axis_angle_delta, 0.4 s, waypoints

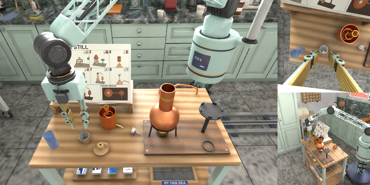R 1046 -47 134, 0 0 -100, -74 68 0, 40. Base. Camera 1178 471 702, -52 -55 -65, -73 69 0

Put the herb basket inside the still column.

position: 0.0 0.0 -2.2; rotation: -0.39 -0.92 0.02 0.2
base: 0.0 0.0 0.0
